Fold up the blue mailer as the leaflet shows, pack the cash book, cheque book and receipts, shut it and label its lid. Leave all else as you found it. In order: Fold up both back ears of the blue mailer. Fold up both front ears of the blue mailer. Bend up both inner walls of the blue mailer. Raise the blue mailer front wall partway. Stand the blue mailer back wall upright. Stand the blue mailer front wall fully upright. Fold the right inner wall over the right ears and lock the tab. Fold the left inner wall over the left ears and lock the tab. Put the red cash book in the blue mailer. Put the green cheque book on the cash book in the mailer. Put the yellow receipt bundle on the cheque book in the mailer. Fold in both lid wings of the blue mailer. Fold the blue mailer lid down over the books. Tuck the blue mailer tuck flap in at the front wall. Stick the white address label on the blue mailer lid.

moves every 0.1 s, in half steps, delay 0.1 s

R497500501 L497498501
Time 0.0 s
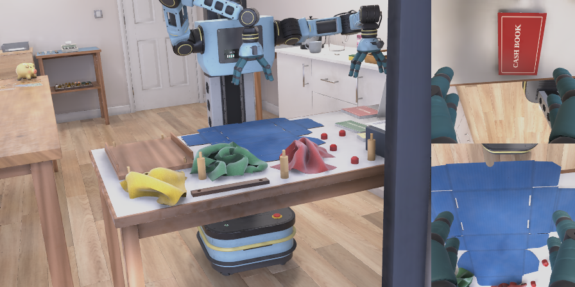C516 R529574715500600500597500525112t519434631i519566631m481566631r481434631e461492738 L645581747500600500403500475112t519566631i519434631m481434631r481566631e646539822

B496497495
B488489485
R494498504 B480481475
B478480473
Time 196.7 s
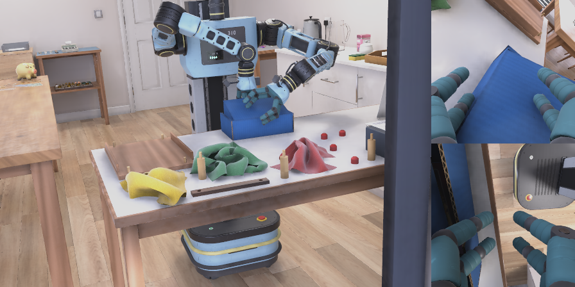C516 R523607729498600507476493597022t519482630i519519631m481520631r481482630e458515716 L529598685419554476446450568079t519548631i519452631m481455632r481548631e607563768

R480494552503498499500 L499514520472516493500e508508515
R465480565501494498500 L501512516474514494500m500503500r500496501
R435464549496484498500t500499501i500502501m500501501r500498501 L502510514476514495500m500502500
R409452519493474497500 L501508512479512497500m500501500
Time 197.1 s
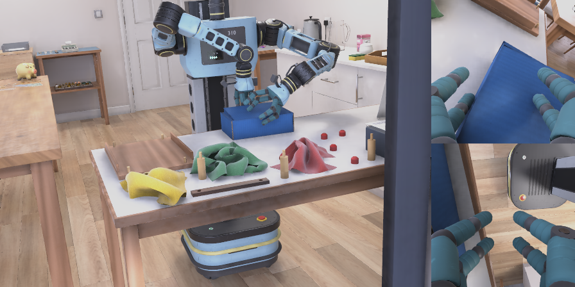C516 R521607737498600509475491596023t519480630i519519631m481520631r481480630e457514716 L529600688419553475452463579079t519548631i519452631m481456631r481547631e609564770

R392446490491466496500 L501508512484510497500m500500499
R383444475491462496500 L500506509488508497500m500499500
R381442470490460498500e351480533 Lm500499500r500498500
R389446472492462498500e359490541 L501502503498502499500m500499500r500499500
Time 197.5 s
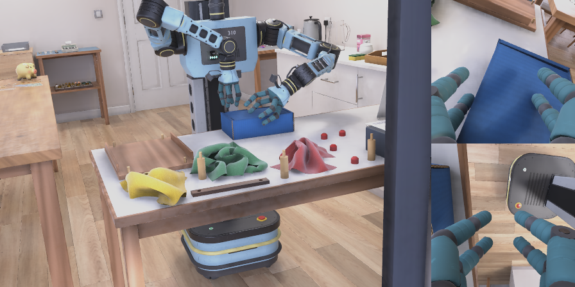C516 R505599737500600504459496591026t519479631i519521632m481521631r481479631e440508718 L530600689418551474456472585079t519548631i519452631m481455631r481546631e609566772

R424462484494474499500e402498533 Lm500498500r500500501
R460480492 Lr500501500
R486492498 Lm500498500
Lr500501500
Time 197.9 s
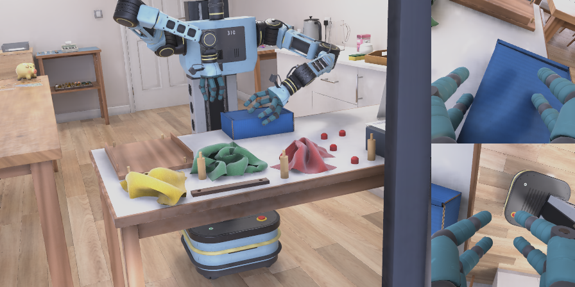C516 R491592734501600500445501584026t519479631i519521632m481521631r481478631e421507724 L530600689418551475456472586079t519548631i519452631m481453631r481546632e609566772

Lr500501500
Lt500499500i500501500m500501500r500499500
R498498499 L502494496513492500500t500488500i500511500m500512500r500489500
R496496494 L506480483534478503500
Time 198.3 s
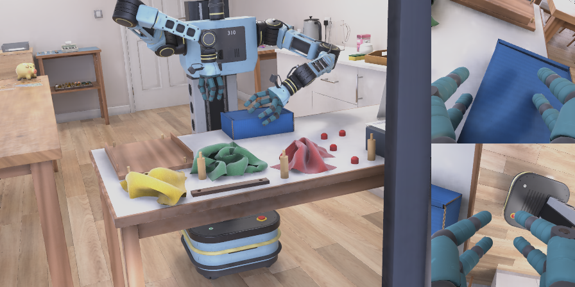C516 R491592733501600500445500583026t519479631i519521632m481521631r481478631e420506724 L530601689418551475456472585078t519547631i519453631m481453631r481546631e609566772

R495494491 L508448475546472506500t500488500i500511500m500506500r500489500
R494492490 L506416474544474505500t500488500i500511500m500496500r500489500
R494492490 L516406485549468504500t500488500i500512500r500488500
R495492491 L536418499564456500500t500488500i500512500r500488500
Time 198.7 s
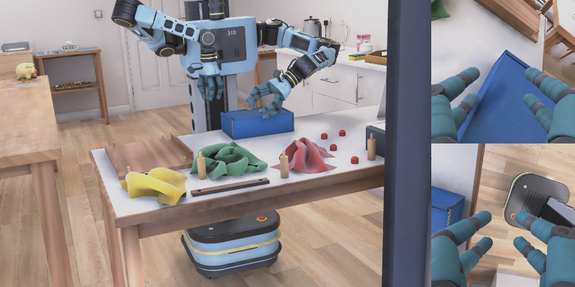C516 R490591732501600500445500583026t519479631i519521632m481521631r481478631e419507725 L531592685420555476446452570048t519531631i519467631m481458631r481533632e608561768

R495492491 L557444511580442496500t500494500i500507500r500493500
R495492491 L569470522590432492500t500496500i500506500r500494500
R496492489 L577488525591424490500t500498499i500504499m500504500r500496499e519432511
R494492488 L577496528590418488500t500494498i500509497m500510499r500491497
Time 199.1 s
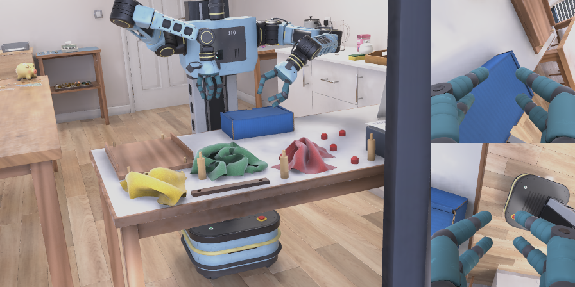C516 R489589730501600500444500583026t519479631i519521632m481521631r481478631e418507725 L540584687429567478430433523029t519522631i519476632m481455631r481524632e611550768

R494492488 L579498529587412486500t500499500i500502500m500511500r500498500
R494492490 L578500531581408483500t500501501m500512500
R494494490 L578500531577404483500i500498501m500512500r500502501
R494494490 L577502530571400481500m500512500
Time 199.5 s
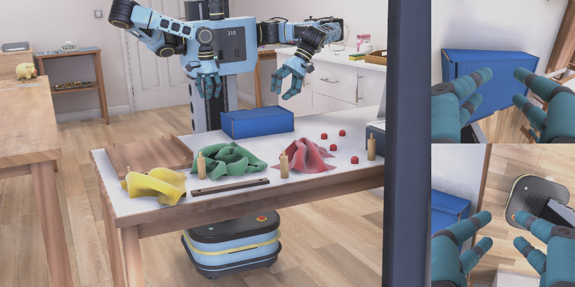C516 R488588728501600500445500583026t519479631i519521632m481521631r481478631e416508726 L553584691445582483430444456025t519520631i519479631m481467631r481520631e614540771

R496492489 L577502528566396478500t500499500i500502500m500501500r500498500
R496492489 L577502528560394477500t500501500i500499500m500507500r500501500
R496492489 L577502528554392475500i500499500r500501500e498456508
R494492490 L577502528550390475500t500501500i500499500r500501500
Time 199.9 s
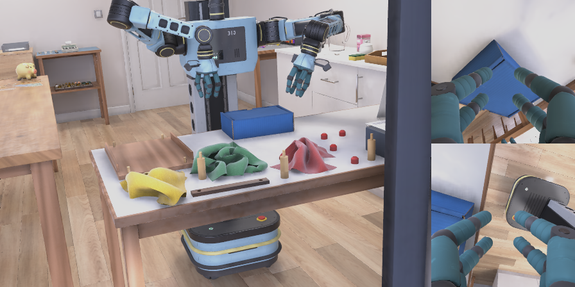C516 R488587726501600500445500583026t519479631i519521632m481521631r481478631e415508726 L567585696463592488467475409025t519521631i519479631m481475631r481520631e615533773

R494492490 L577502530544386472500
R494492490 L577502530538384472500
R494494490 L577502530531384468500
R494494490 L577502528525384466500
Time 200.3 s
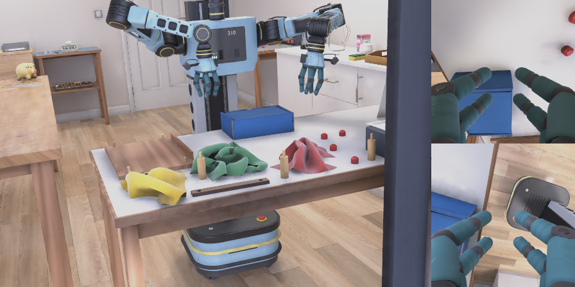C516 R487586724501600500445500583026t519479631i519521632m481521631r481478631e413509727 L580585700483598495528500404026t519521631i519479631m481479631r481521631e616527775

R495494491 L562502523518406471500
L537502515509442480500
hold
hold
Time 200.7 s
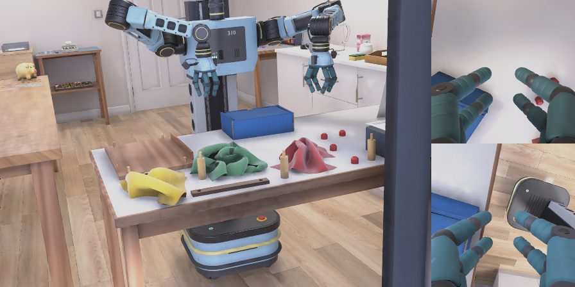C516 R486585722501600500445500583026t519479631i519521632m481521631r481478631e412509727 L590586704499600500570500429026t519521631i519479631m481479631r481521631e615524776

hold
hold
L499498502500500500500 B500501499
B500506491
B500514477
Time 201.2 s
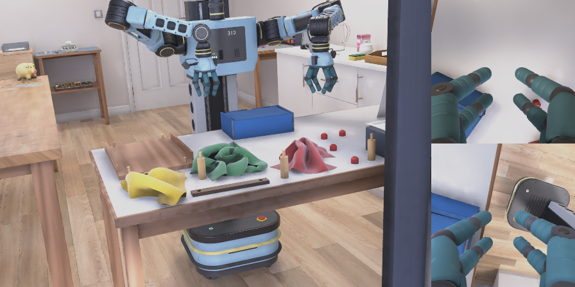C516 R486585722501600500445500583026t519479631i519521632m481521631r481478631e412509727 L590586704500600500571500430026t519521631i519479631m481479631r481521631e615524776

B501523461
B501532448
B501538439
B502542433
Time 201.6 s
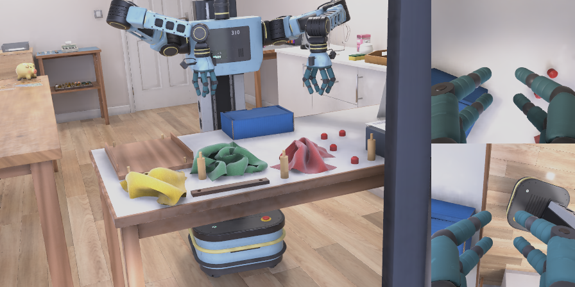C516 R485585726501600500454500589026t519479631i519521632m481521631r481478631e413509739 L587585697500600500563500422026t519521631i519479631m481479631r481521631e620524766

B502543430
B502542431
R499500502 B502539436
B502534445
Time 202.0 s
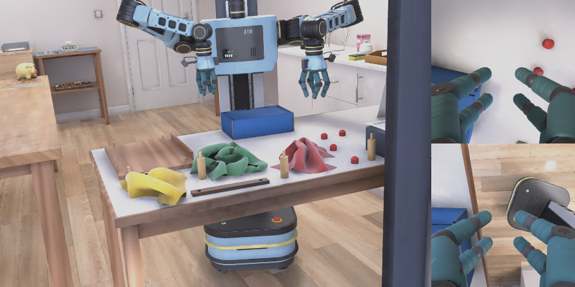C516 R487585734501600500473500596026t519479631i519521632m481521631r481478631e418509762 L580586684500600500546500411026t519521631i519479631m481479631r481521631e626524745

B501526456
B500518470
B500509485
hold
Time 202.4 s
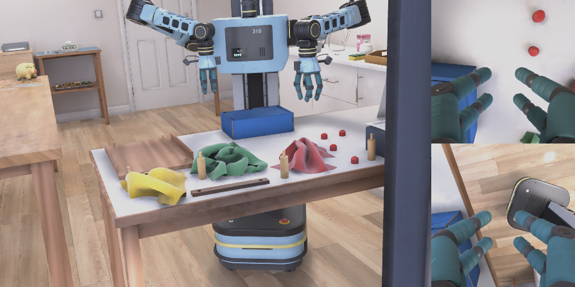C516 R488585739500600500487500599026t519479631i519521632m481521631r481478631e424509776 L573586676500600500533500406026t519521631i519479631m481479631r481521631e627524730

hold
hold
hold
hold
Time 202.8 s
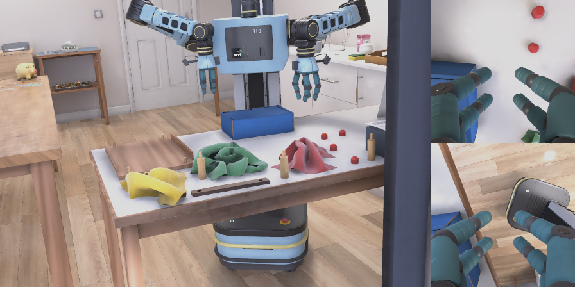C516 R487585739501600500488500599026t519479631i519521632m481521631r481478631e424509777 L572586676500600500532500405026t519521631i519479631m481479631r481521631e627524730

L542500471481500493500
L581500441462500486500
L614500419449500482500
L626498412442500481500
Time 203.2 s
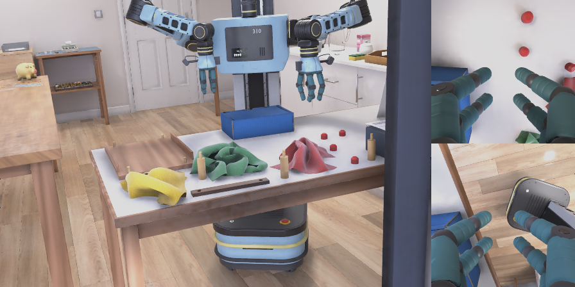C516 R488585739501600500488500599026t519479631i519521632m481521631r481478631e424509777 L577586672503600492532491406026t519521631i519479631m481479631r481521631e630524731

L630498409439500480500
L628502408440500478500e546516538
L623510410441500479500
L614522415447500481500
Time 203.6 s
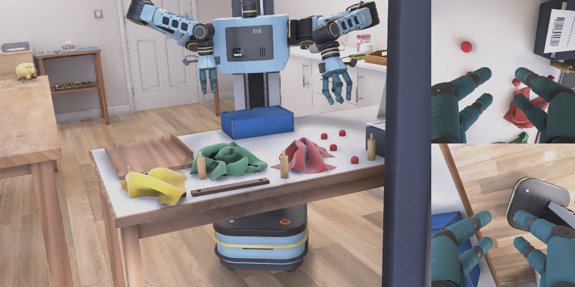C516 R488585739501600500488500599026t519479631i519521632m481521631r481478631e424509777 L598586656513591461530459414026t519521631i519479631m481479631r481521631e638527738

L585548430460500486500
L554570448476500491500
L526558468
L510534487
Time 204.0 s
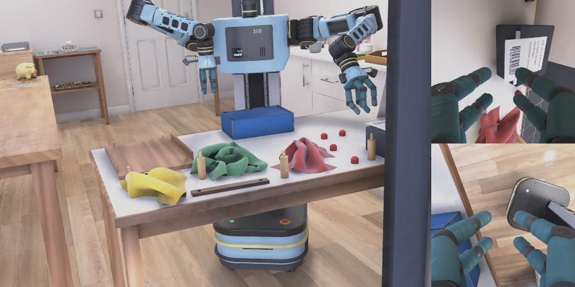C516 R488585739501600500488500599026t519479631i519521632m481521631r481478631e424509777 L614592643520578441526438426026t519521631i519479631m481479631r481521631e641531739

L504512497
hold
hold
hold
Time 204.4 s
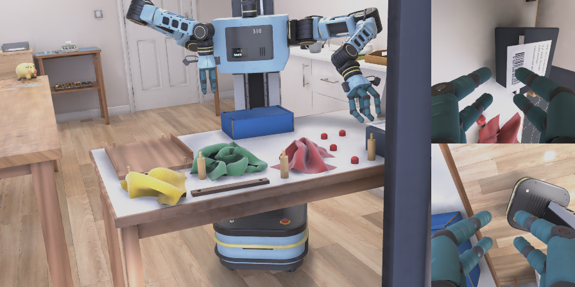C516 R488585739501600500488500599026t519479631i519521632m481521631r481478631e424509777 L615597641521577439525436427026t519521631i519479631m481479631r481521631e641533738

L508508497481500493500
L517514493466500488500e515528511
L519514487462500486500
L517510479469500490500
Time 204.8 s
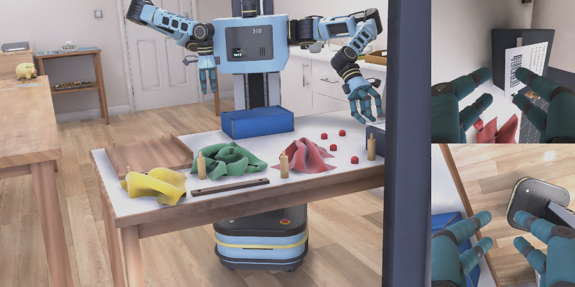C516 R488585739501600500488500599026t519479631i519521632m481521631r481478631e424509777 L616598640523571434523430433026t519521631i519479631m481479631r481521631e642535739

L513506473477500491500
L509504471485500495500
L505502480
L502498490
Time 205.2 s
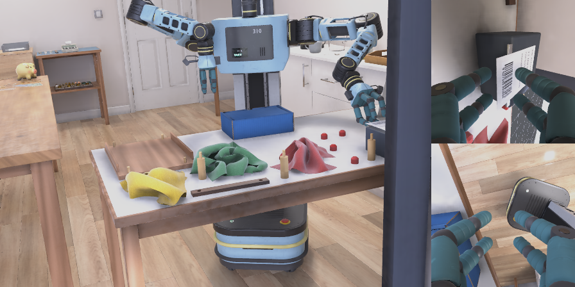C516 R488585739501600500488500599026t519479631i519521632m481521631r481478631e424509777 L619599636526559424519420444026t519521631i519479631m481479631r481521631e642538739

hold
L499498502498500499500
L499498502
hold
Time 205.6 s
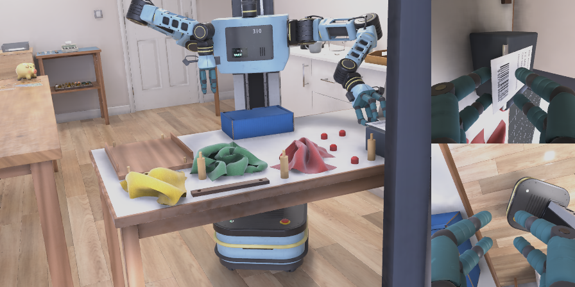C516 R488585739501600500488500599026t519479631i519521632m481521631r481478631e424509777 L620599634527558423519418445026t519521631i519479631m481479631r481521631e641538738

hold
Lt500494500i500505500m500505500r500495500
hold
Lt500494500i500505500m500505500r500495500
Lt500494500i500505500m500505500r500495500
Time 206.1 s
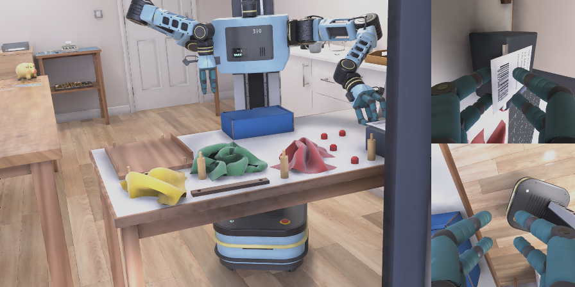C516 R488585739501600500488500599026t519479631i519521632m481521631r481478631e424509777 L619599634527558423519418446019t519517631i519482631m481482631r481518631e641538738

Lt500494500i500505500m500505500r500495500
Lt500494500i500505500m500505500r500495500
Lt500494500i500505500m500505500r500495500
Lt500494500i500505500m500505500r500495500
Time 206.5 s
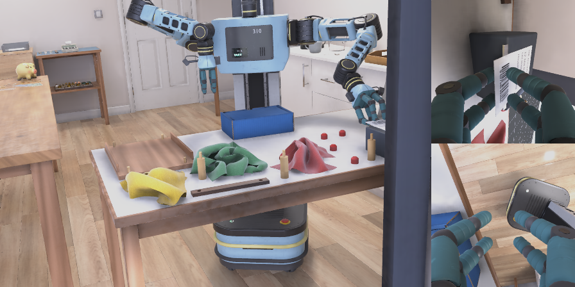C516 R488585739501600500488500599026t519479631i519521632m481521631r481478631e424509777 L619599634527558423519418446007t519510631i519487631m481488631r481513631e641538738

Li500505500m500505500r500495500
Lt500499500i500505500m500505500r500495500
Lt500497499i500502499m500502499r500498499
Lt500491496i500510495m500510495r500491495
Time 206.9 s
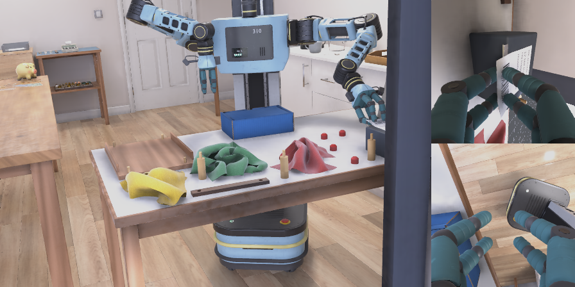C516 R488585739501600500488500599026t519479631i519521632m481521631r481478631e424509777 L619599634527557423519418446000t519507632i519491632m481492632r481508632e641538738

Lt500485492i500518490m500518490r500482490
Lt500482490i500523486m500523486r500478487
Li500522487m500522487r500480488
Lt500484491r500481489
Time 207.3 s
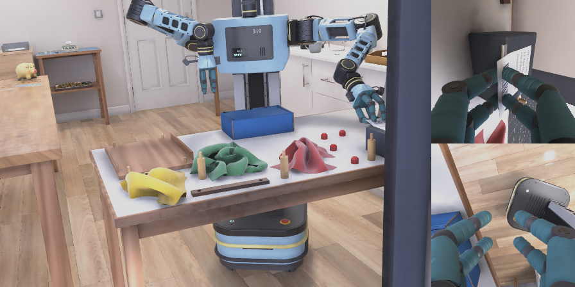C516 R488585739501600500488500599026t519479631i519521632m481521631r481478631e424509777 L620599634527557423519418446000t519505631i519493630m481493631r481505630e641538738

Li500521488
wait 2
L503480495505500503500
L507458486513500506500
L509440476517500506500
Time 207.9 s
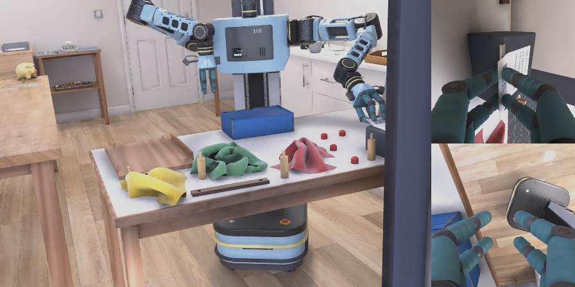C516 R488585739501600500488500599026t519479631i519521632m481521631r481478631e424509777 L620598633527558423519419445000t519504631i519493630m481494630r481505630e641538738

L511430472519500507500
L510430469519500507500
L510430469519500507500
L509428471519500507500e466470475
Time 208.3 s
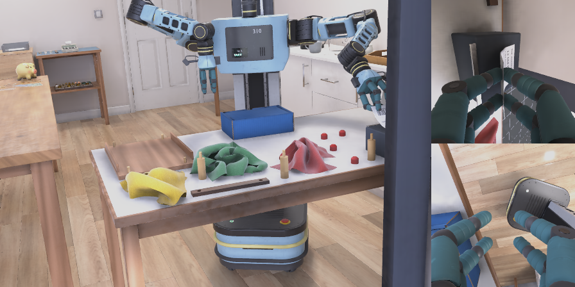C516 R488585739501600500488500599026t519479631i519521632m481521631r481478631e424509777 L622588629524567430522426436000t519504631i519494630m481494630r481505630e639534736

L508426473519500507500e461470475
L505420476514500507500
L505420480511500505500
L503440488
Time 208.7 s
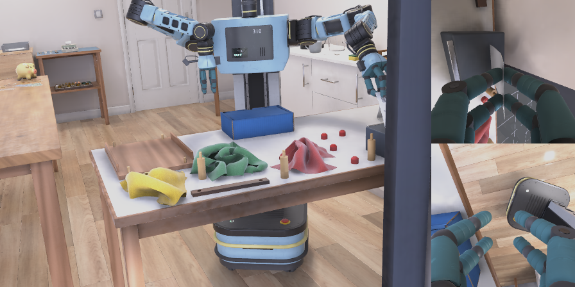C516 R488585739501600500488500599026t519479631i519521632m481521631r481478631e424509777 L623576624522575438525434429000t519504631i519494630m481494630r481505630e633529733

L502464496
L500484500
hold
hold
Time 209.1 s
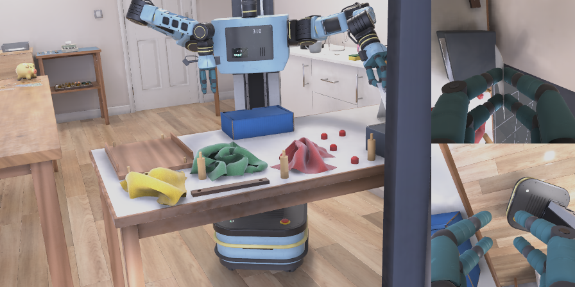C516 R488585739501600500488500599026t519479631i519521632m481521631r481478631e424509777 L623570623521576439525436428000t519504631i519494630m481494630r481505630e631527731

hold
R498498477500486500500t500496500i500504500m500504500r500496500 L454500536500502500500
R498496453500470500500 L409500570
R498494435500460500500r500497500 L376500598500502500500
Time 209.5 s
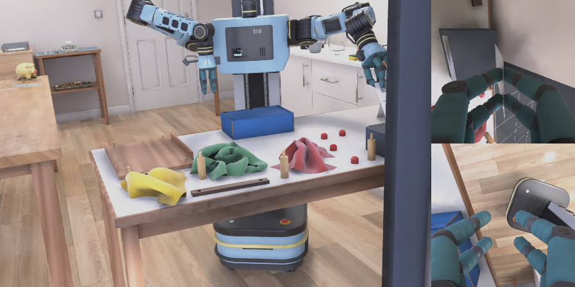C516 R488585738501600500486500599027t519478631i519522632m481522632r481478631e424509776 L622570624521576439525436428000t519504631i519494630m481494630r481505630e631527732

R497492428498456499500 L362498609500502500500e518478522
R496492425498454499500 L358500612502504501500e504478511
R496492425497454501500 L358500612502504501500e491476500
R496494425497454501500 L358502612502504501500e480480491
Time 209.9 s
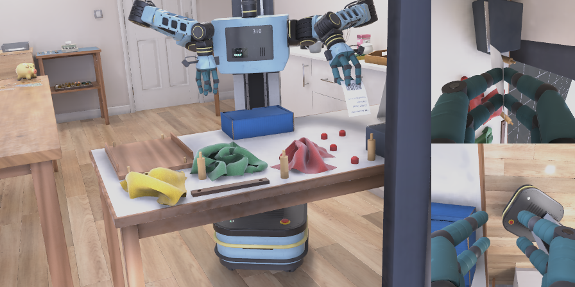C516 R487584725501600501460499592034t519475631i519525632m481525632r481475631e427511771 L598570642520576438524435428000t519504631i519494630m481494630r481505630e635524736

R499492424497454501500 L357502614502504501500e467476482
R498494426498454499500 L359502614e454474476
R498492426498454499500 L357500614502504501500e439468471
R497492423498454499500 L358500612
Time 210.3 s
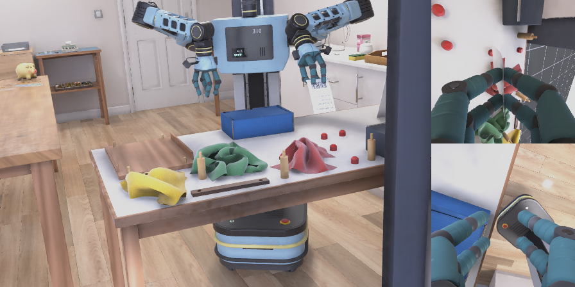C516 R487583713500600501438499578034t519475631i519525632m481525632r481475631e431512764 L575571660519576438522435427000t519504631i519494630m481494630r481505630e631520734

R497492423497454501500 L360502613503504499500
R497492423497454501500 L360502613
R498494426497454501500 L360502613502504501500i500519490m500520489
R498492426498454499500 L357502614e374476471
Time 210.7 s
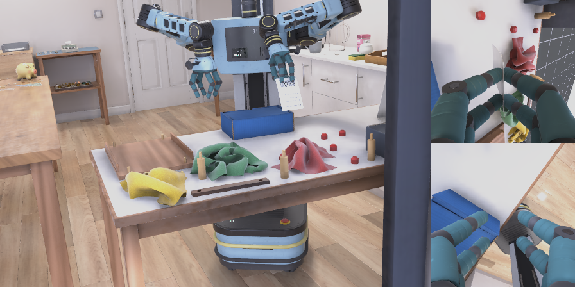C516 R486582700500600501420499559034t519475631i519525632m481525632r481475631e436515758 L552571678518576438521435427000t519504631i519494630m481495630r481505630e618515728

R498492426498454499500 L361504611502504501500
R498492426498454499500 L378520597
R499494428497456501500 L405536579
R500496449497468501500 L441534549
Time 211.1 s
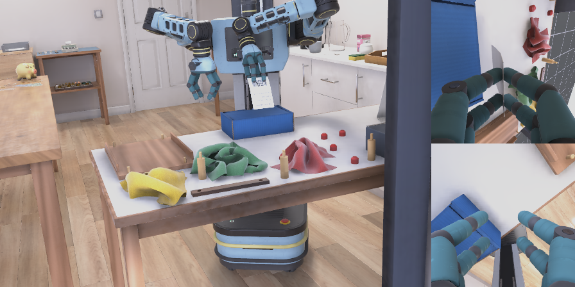C516 R486581688500600501407500537034t519475631i519525632m481525632r481475631e443518752 L531572694517576438520435426000t519504631i519494630m481495630r481505630e598512724

L472522526
L490508511499502502500
hold
hold
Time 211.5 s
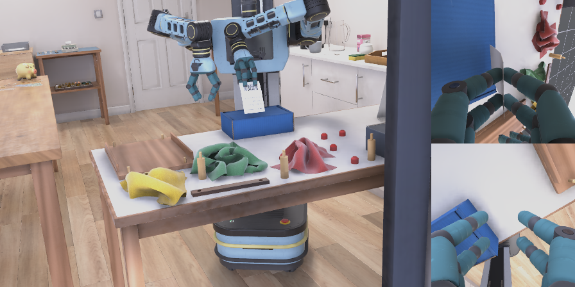C516 R486581682500600501404500527034t519475631i519525632m481525632r481475631e447520749 L525576699517577438520436426000t519504631i519494630m481495630r481505630e589513723

hold
R524504500500490500500 L505520503
R544506501500482500500 L510538507
R543506503 L507546517
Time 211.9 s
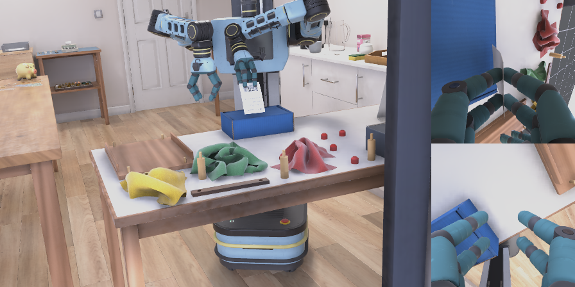C516 R487581682500600500403500524034t519475631i519525632m481525632r481475631e448520748 L526578699516576438519436426000t519504631i519494630m481495630r481505630e590514723

R531504504500490500500 L501542527
R530506503498492499500 L494546535
R540508504498488499500 L492552536
R552512503500486500500 L493558534
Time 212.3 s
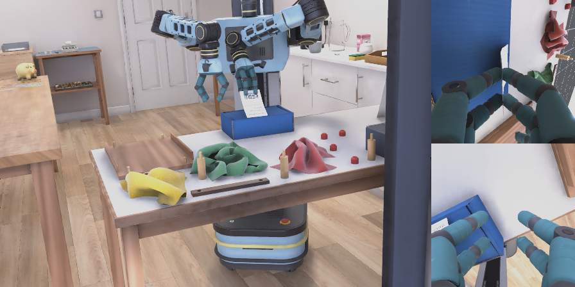C516 R493582682500600500401500517034t519475631i519525632m481525632r481475631e451521747 L526585703516576437519435426000t519504630i519493630m481494630r481505630e588517722

R562512505500484500500 L493558532
R577516510500478500500e550504484 L495554529
R594518521500468500500 L495546524e474520499
R608520529500462500500 L497530516
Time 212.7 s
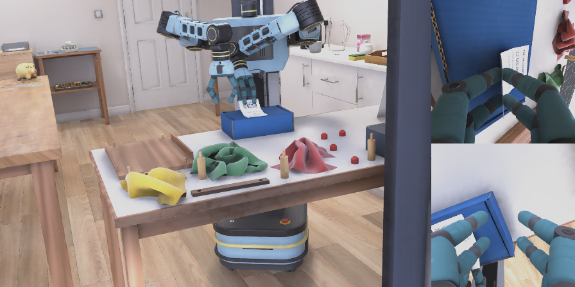C516 R504585683500600500400500506034t519475631i519525632m481525632r481475631e457522744 L524595708516576437519435426000t519504630i519493630m481494630r481505630e583521721

R612522535500458500500
R608528538498460499500
R596536539498462499500
R566548538499474497500
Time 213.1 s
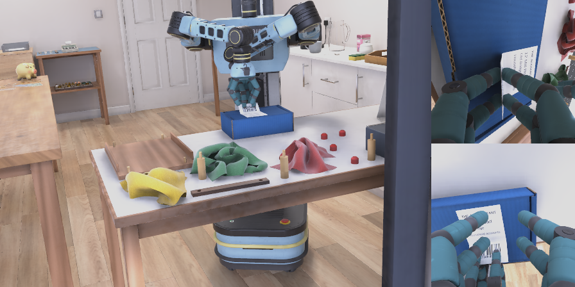C516 R522589688499600500401499484034t519475631i519525632m481525632r481475631e467523742 L524598709516576437519435426000t519504630i519493630m481494630r481505630e580523721

R535558534501486498500
R511556523
R501546512500498500500
R499530506
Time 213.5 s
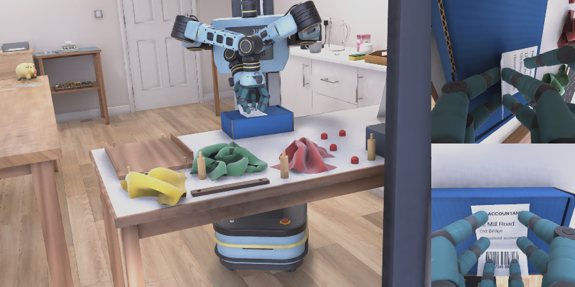C516 R528598693500600500403500475034t519475631i519525632m481525632r481475631e470527741 L524598709516576437519435426000t519504630i519493630m481494630r481505630e580523721

hold
hold
hold
R499510502 Lt500492496i500511495m500511494r500490495
